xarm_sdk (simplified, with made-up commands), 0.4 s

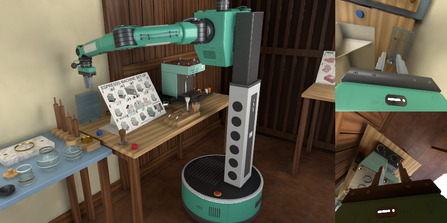R 455 -357 405, 0 0 -100, -70 -71 0, 40. L 584 611 232, 0 -1 -100, 100 3 0, 29. Base. Camera -736 1467 628, 60 -72 -35, -77 -64 -2
right.set_servo_cartesian([455.3, -357.3, 404.9, -179.9, -0.1, -44.6])
right.set_gripper_position(306)
left.set_servo_cartesian([584.0, 611.0, 232.1, 179.7, 0.4, 91.8])
left.set_gripper_position(220)
base.move(0.0, 0.0, 0.0)

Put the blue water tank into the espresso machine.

right.set_servo_cartesian([455.3, -357.5, 404.8, -179.9, 0.0, -44.6])
left.set_servo_cartesian([584.3, 611.6, 228.3, 179.6, 0.2, 91.9])
base.move(0.2, 0.0, 0.0)
